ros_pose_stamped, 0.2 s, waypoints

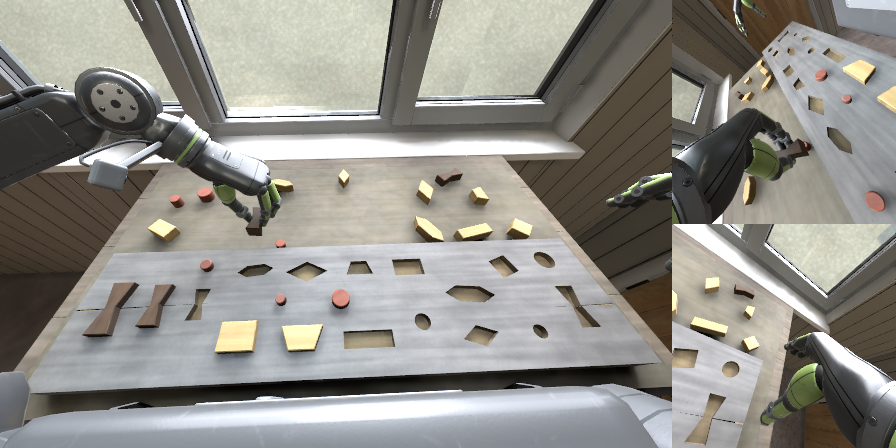R 279 -471 160, 1 0 -100, 99 -16 1, 96, tips 15 -12 123, 21 106 124, 4 106 125, -13 107 122, -28 104 102. L 368 128 114, 1 0 -100, 1 100 0, 9, tips 16 -33 124, 24 -56 126, 7 -58 125, -10 -42 57, -22 -42 51. Base. Head -2 51. Camera 96 -4 424, 63 -2 -78, -4 -100 0
right_pose: {position: {x: 0.2787, y: -0.4705, z: 0.1603}, orientation: {x: 0.762, y: 0.647, z: 0.005, w: 0.001}}
right_gripper: {position: 0.0960}
right_thumb: {thumb_x: 0.0149, thumb_y: -0.0120, thumb_z: 0.1231}
right_index: {index_x: 0.0211, index_y: 0.1057, index_z: 0.1242}
right_middle: {middle_x: 0.0039, middle_y: 0.1063, middle_z: 0.1253}
right_ring: {ring_x: -0.0125, ring_y: 0.1067, ring_z: 0.1216}
right_little: {little_x: -0.0281, little_y: 0.1044, little_z: 0.1022}
left_pose: {position: {x: 0.3681, y: 0.1281, z: 0.1142}, orientation: {x: 0.007, y: 1.000, z: -0.001, w: 0.007}}
left_gripper: {position: 0.0089}
left_thumb: {thumb_x: 0.0155, thumb_y: -0.0330, thumb_z: 0.1240}
left_index: {index_x: 0.0237, index_y: -0.0558, index_z: 0.1257}
left_middle: {middle_x: 0.0072, middle_y: -0.0580, middle_z: 0.1253}
left_ring: {ring_x: -0.0103, ring_y: -0.0416, ring_z: 0.0566}
left_little: {little_x: -0.0217, little_y: -0.0415, little_z: 0.0514}
base: {forward: 0.0000, left: 0.0000, turn_left: 0.000}
head: {pan: -0.041, tilt: 0.893}

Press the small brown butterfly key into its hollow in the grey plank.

right_pose: {position: {x: 0.2785, y: -0.4703, z: 0.1603}, orientation: {x: 0.762, y: 0.647, z: 0.005, w: 0.002}}
left_pose: {position: {x: 0.3158, y: 0.1633, z: 0.1123}, orientation: {x: 0.008, y: 1.000, z: 0.000, w: 0.003}}
left_gripper: {position: 0.0000}
left_thumb: {thumb_x: 0.0190, thumb_y: -0.0572, thumb_z: 0.1149}
left_index: {index_x: 0.0210, index_y: -0.0431, index_z: 0.1202}
left_middle: {middle_x: 0.0054, middle_y: -0.0462, middle_z: 0.1191}
left_ring: {ring_x: -0.0104, ring_y: -0.0427, ring_z: 0.0560}
left_little: {little_x: -0.0213, little_y: -0.0416, little_z: 0.0513}
